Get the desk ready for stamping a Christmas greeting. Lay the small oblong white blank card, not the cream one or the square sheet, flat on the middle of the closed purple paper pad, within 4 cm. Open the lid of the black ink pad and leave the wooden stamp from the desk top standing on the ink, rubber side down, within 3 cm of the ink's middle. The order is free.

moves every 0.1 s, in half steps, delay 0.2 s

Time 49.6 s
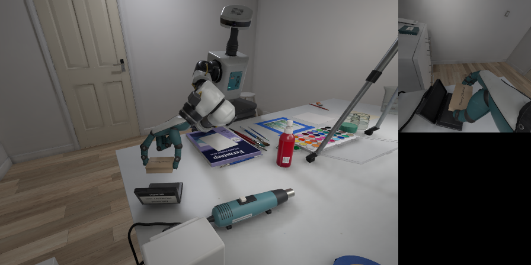C523 R469571357484591461402490516066t516506624i524587625m506588625r490543555l478542550e498568442

hold
hold
R501496502t500519499i499491500
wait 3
R502508499
R501524494
R501542492
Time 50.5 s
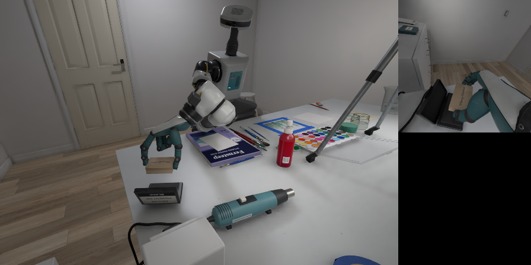C523 R469571356484591462402490516066t516506624i524586626m506588625r490543555l478542550e498568442

R500550490
R501546492
R502534496
R502524499
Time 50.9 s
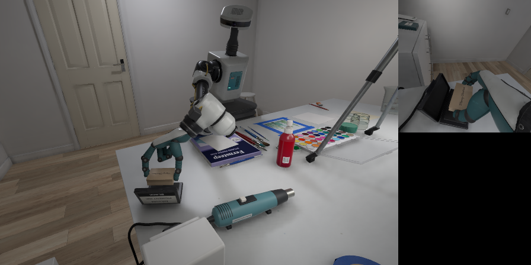C523 R469580354484591462402490516066t516506624i524586626m506588625r490543555l478542550e499570443

R501518502
hold
R501498504
hold
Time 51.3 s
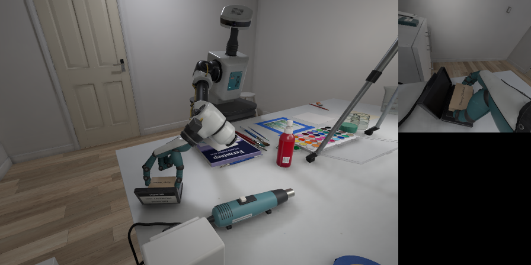C523 R469586353484591462402490516066t516506624i524586626m506588625r490543555l478542550e499571444

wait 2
Rt499510500i500496500m500495500
Rt499500500i500499500m500499500
Rt500498500i500502500m500502500
Rt501496500i500504500m500504500
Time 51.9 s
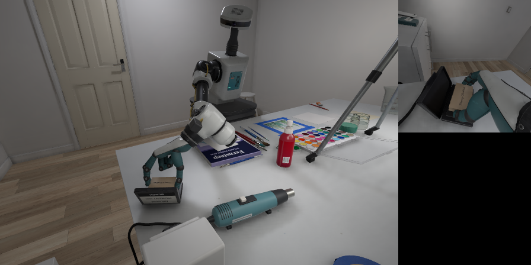C523 R469586353484591462402490516066t515506624i524587625m506588625r490543555l478542550e499572444

Rt501491500i500511500m500510500r500499502l500499501
Rr500498506l501498505
Rt500495500i500506500m500505500r500499505l500499504
Rr500499503l501498504
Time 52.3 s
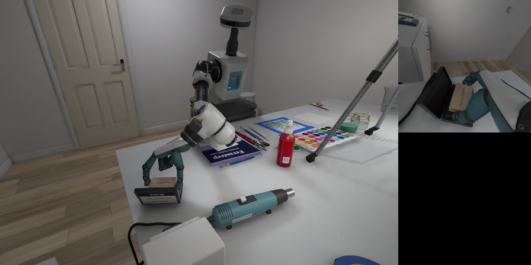C523 R469586353484591462402490516076t516501624i524591626m506593625r490542556l478542551e499572444

R500490503r500499505l500499504
R501476504r500499505l501499504
R501456509l501500504
R500438514
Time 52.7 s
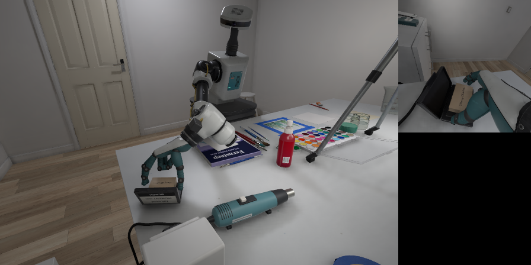C523 R469585353484591462402490516087t516496624i524598626m506598625r490540561l478539556e499572444

R500424524r500500501l500500501
R500418532
R501424533
R500440527
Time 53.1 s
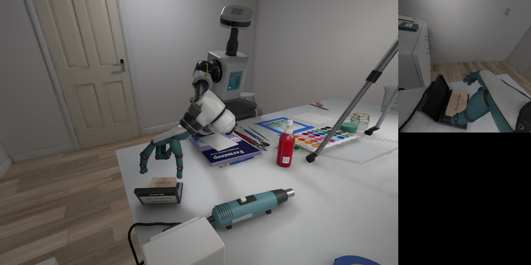C523 R469575356484591461402490516087t516496624i524598626m506598625r490540566l479539560e498569443

R501464519
hold
hold
hold
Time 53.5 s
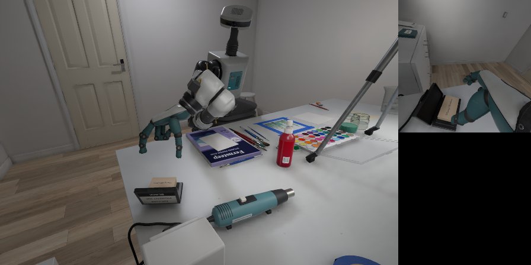C523 R469563361484591461402490516087t516496624i524598626m506598625r490540566l478539560e497568442

hold
hold
hold
hold
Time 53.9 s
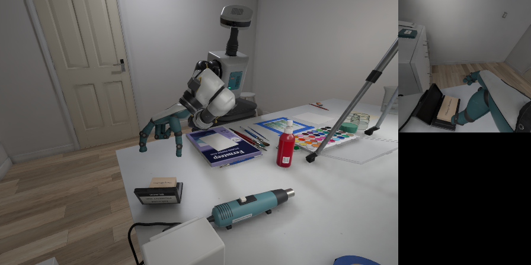C523 R469563361484591462402490516087t516496624i524598626m506598625r490540566l478539560e497567442

hold
hold
hold
hold
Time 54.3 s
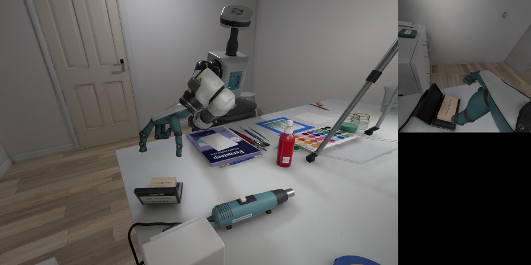C523 R469563361484591462402490516087t516496624i524598626m506598625r490540566l478539560e497567442

done
